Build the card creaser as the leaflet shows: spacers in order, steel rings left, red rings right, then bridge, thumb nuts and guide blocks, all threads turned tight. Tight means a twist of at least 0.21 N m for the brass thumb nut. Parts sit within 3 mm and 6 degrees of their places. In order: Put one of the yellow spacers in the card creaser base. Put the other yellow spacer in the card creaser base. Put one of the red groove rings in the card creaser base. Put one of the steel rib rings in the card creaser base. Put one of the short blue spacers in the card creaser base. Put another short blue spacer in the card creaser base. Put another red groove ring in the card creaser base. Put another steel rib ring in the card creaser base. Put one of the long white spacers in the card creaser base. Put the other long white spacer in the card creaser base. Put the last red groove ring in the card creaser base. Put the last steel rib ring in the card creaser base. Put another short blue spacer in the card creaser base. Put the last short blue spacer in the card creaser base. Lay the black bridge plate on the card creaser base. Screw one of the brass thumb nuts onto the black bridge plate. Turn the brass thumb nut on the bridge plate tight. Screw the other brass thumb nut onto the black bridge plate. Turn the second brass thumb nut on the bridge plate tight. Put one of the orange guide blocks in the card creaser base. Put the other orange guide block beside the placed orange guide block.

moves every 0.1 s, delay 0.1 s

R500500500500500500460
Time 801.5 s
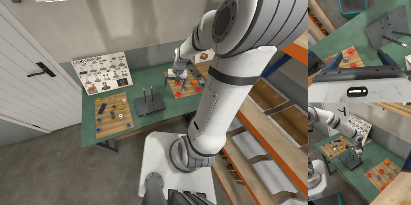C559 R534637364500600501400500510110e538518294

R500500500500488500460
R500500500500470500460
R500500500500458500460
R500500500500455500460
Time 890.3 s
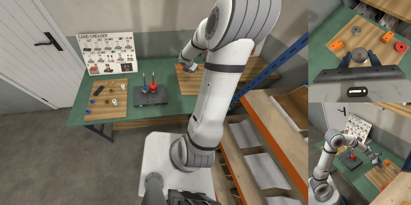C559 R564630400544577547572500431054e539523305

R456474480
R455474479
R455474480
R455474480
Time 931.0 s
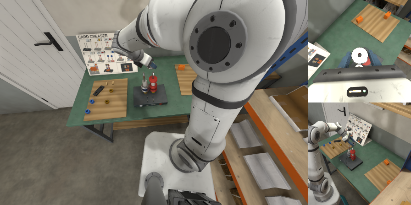C559 R494599370545577546572500431054e523515279

R479507487
R484507490
R490505493
R494503496
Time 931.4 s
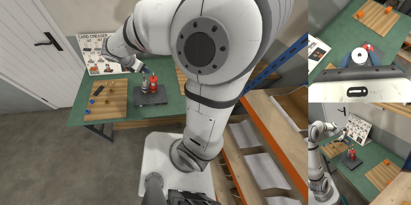C559 R486602365544577546572500431054e519516279

hold
hold
hold
R500501500
R500503500
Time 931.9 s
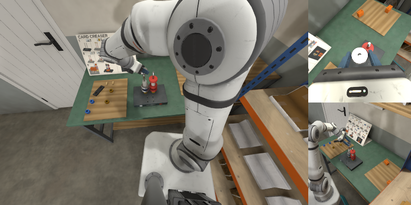C559 R485603365544577546572500431054e518516280

R500505500
R500506499
R500510499
R500515500
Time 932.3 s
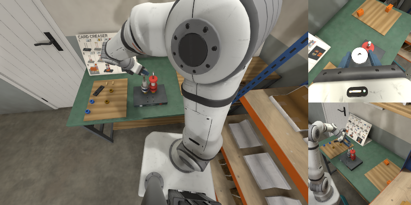C559 R485605364544577546572500431054e517517280

R500522500
R500527500
R500525500
R500520499
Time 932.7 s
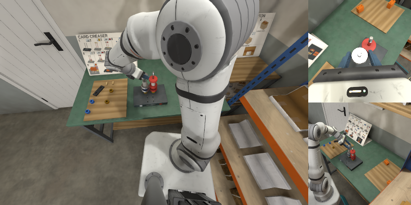C559 R485614365544577546572500431054e514518284

R500513499
R500508499
hold
R500501500
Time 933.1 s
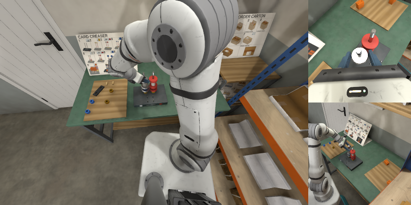C559 R485621365544577546572500431054e511520286

R500501500500500500500
hold
R500502500500500500510
R500502500500500500509
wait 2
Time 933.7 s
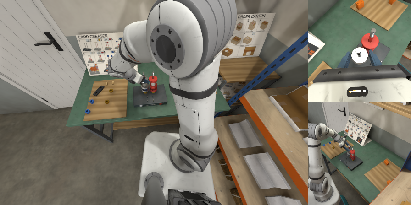C559 R485621364545577546572500431064e511520286

R500498500
R498495498
R495492495
R489487491
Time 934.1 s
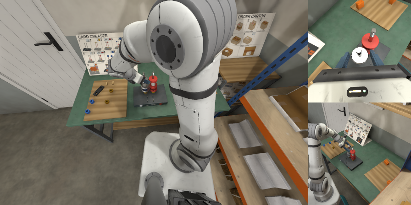C559 R484620364545577546572500431063e512519285

R481484488
R469487487500498500500
R458493487500495500479
R450500488500491500500
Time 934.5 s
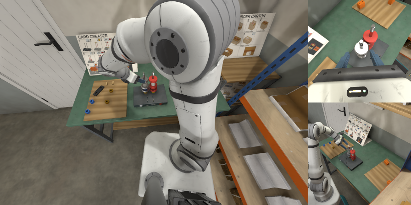C559 R473615359543577547574500432063e508520283

R447505490500489500500
R447508491500488500500
R447510492500487500500
R447511493500487501500
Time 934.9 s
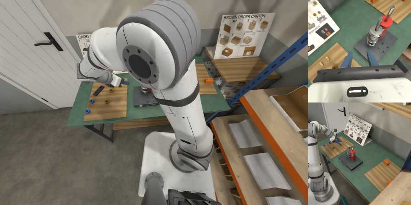C559 R451617354536576554584500445042e497525283

R447512494500487501500
R447513495500488501500
R447514494500487500500
R447514494500487500500
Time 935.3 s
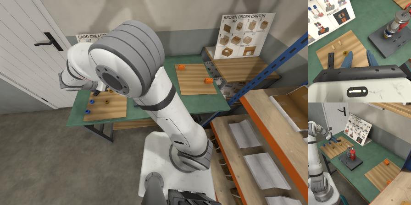C559 R430621352526577559592500460042e487530283

R448515494500487501500
R448516494500487501500
R449517494500488500500
R455519495500489500500
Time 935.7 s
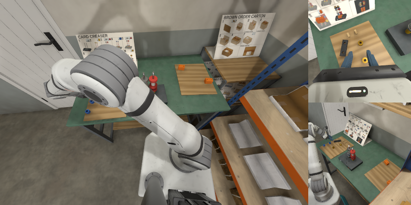C559 R407628349514577563598500478042e475539283

R462523496500489501500
R472529497500491501500
R481534498500494501500
R489533499500496501500
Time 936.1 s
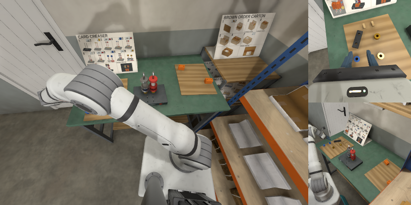C559 R390638347505577564600499493042e465550284

R495527500
R499518500
R500512500
R500505500
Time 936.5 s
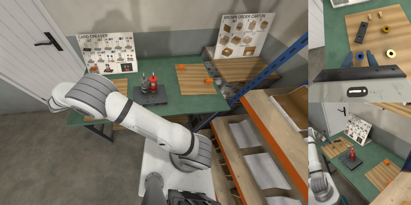C559 R387651347502577564600500496042e460556285

hold
hold
R501503501
R501507501
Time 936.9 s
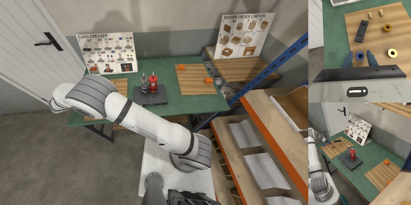C559 R387651347502577564600500496042e460557285

R500510501
R500511500
R500509500
R500505500500500500460
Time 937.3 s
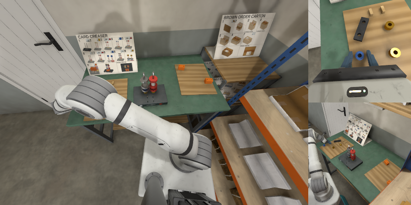C559 R387656347502577564600500496042e459559285

R500502500500500500460
R500501500500500500460
R500501500
R500501500500500500467
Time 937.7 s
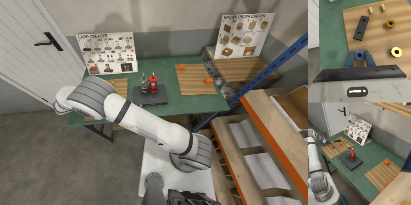C559 R387657347502577564600500496027e458560285

hold
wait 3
R500496500
R502490500
R508481501
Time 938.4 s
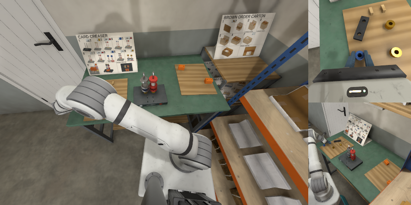C559 R387655347502577564600500496026e459558285

R516474503
R527469505
R536468507
R541469508
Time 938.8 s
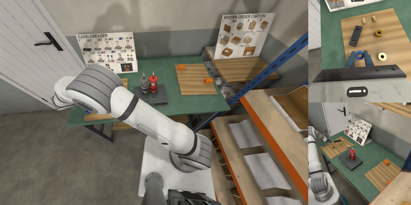C559 R396645348502577564600501497026e465550285

R543471508
R544472508
R545472508
R545472508
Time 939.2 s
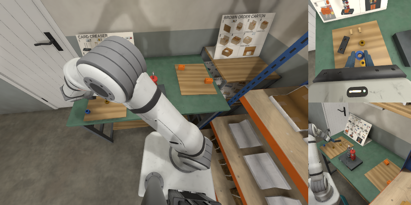C559 R417630352502577564600501497026e485531284

R545473508
R545474508
R546474508
R546474508
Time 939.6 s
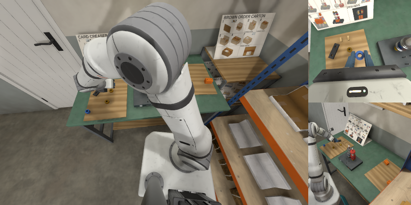C559 R438619356502577564600501497026e503521280

R546475508
R546475508
R546475508
R546476508
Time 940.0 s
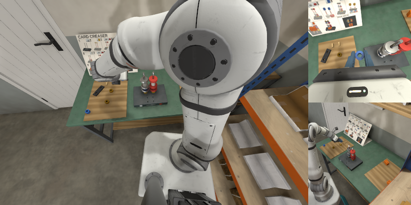C559 R458608359502577564600501497026e520515274

R546477509
R545479509
R543482507
R539490506
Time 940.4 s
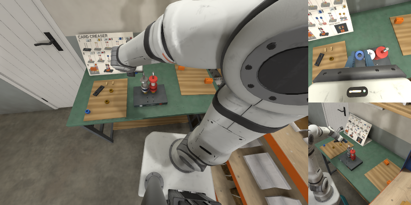C559 R475600363502577564600501497026e531512268

R537498506
R533504507
R529506506
R523507504
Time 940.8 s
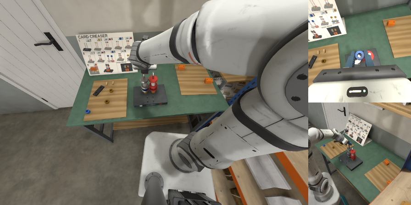C559 R491600365502577564600500496026e538512262

R517506502
R511505502
R507503501
hold
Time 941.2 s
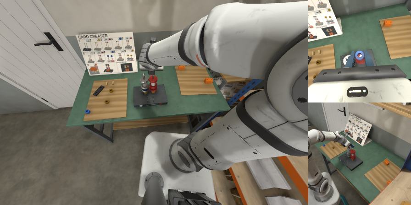C559 R497602366502576565600500496026e539512260

R501500500
hold
hold
R500502500
R500504500
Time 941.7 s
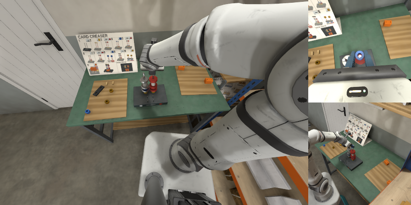C559 R498602366502576565600500496026e539512260

R500505500
R500507500
R500513500
R500519500
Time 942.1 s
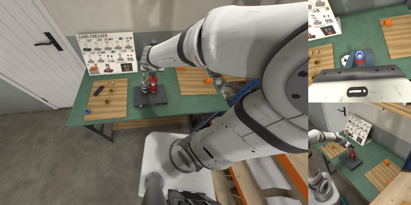C559 R498605367502576565600500496026e538512262

R500523500
R500524500
R500518500
R500511500
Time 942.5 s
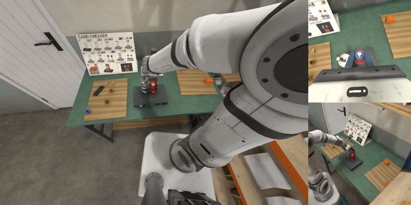C559 R498614367502576564600500496026e535512267

hold
hold
hold
R500500500499500500510
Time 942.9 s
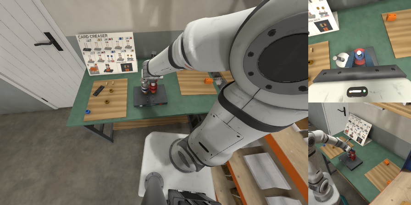C559 R498617367502576564600500496026e534512268

hold
R500500500500500500500
hold
R500498498
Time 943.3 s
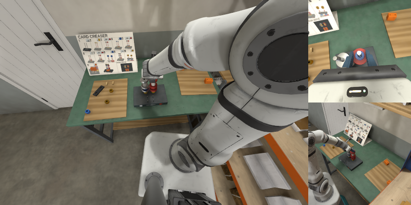C559 R498617367502577564600500496036e534512269

R500494495
R499487489
R498479482
R493477479
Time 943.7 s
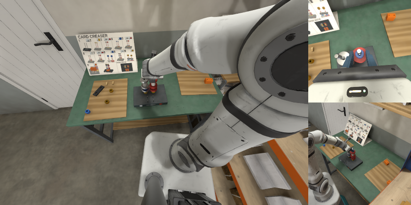C559 R498613363502577564600500496036e538512262

R486479480500502500500
R478487484500504500507
R470497487500505500500
R462506489500506500500
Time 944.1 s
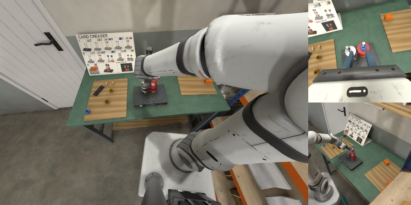C559 R492605356504576564600500493036e540512258

R456513489500508500500
R453518488500510500500
R453520487500510500500
R453520487500510500500
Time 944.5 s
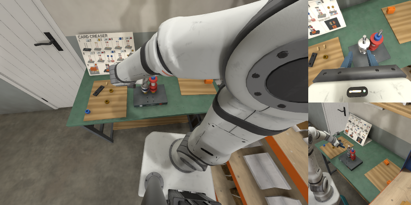C559 R474610350512576563598500481043e528513268

R453521487500510500500
R453522488500510500500
R454522488500510501500
R454521487499510501500
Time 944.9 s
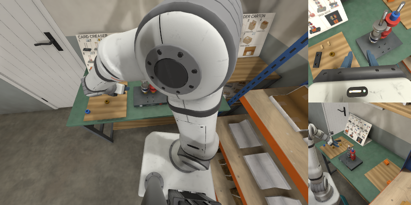C559 R450621344524576560593500464043e501521277

R454522487499510500500
R453523487500510500500
R454522487500510501500
R454522487500510501500
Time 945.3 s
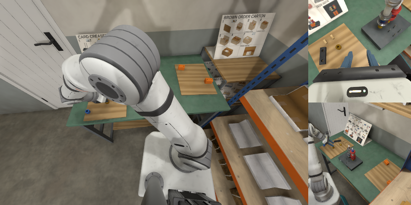C559 R430630338533577555586500450043e480534280

R454522487500510500500
R454523488500510500500
R454523487500509500500
R456522488500508500500
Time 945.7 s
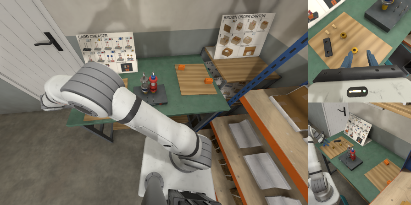C559 R410640333541577550577500437043e461553281

R458521488500506501500
R464519490500504501500
R471515492
R479511495
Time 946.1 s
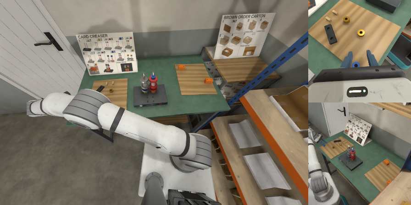C559 R392649328545577546572499430043e450573280

R488506497
R494503498
hold
R499500500
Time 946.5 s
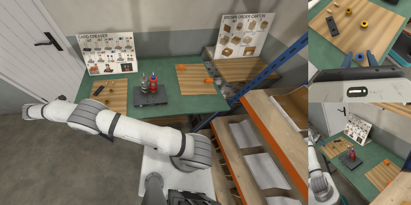C559 R388651326545577546572500431043e447578280

R500500500
hold
R500501500
R500504499
R500508499
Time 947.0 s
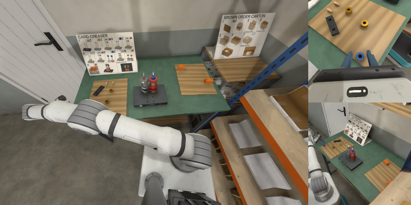C559 R387652326544577546572500431043e447579280

R500511500
R500510500
R500507500
R500504500501500500460
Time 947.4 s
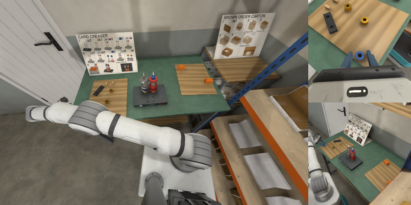C559 R387656326545577546572500431043e447580280

R500502500500500500460
R500501500500500500460
R500500500500500500460
hold
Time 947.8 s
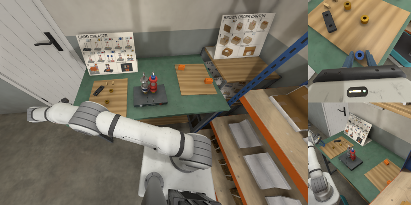C559 R387657326545577546572500431028e446581280

R500500500
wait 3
R500495500
R501488500
R503478501
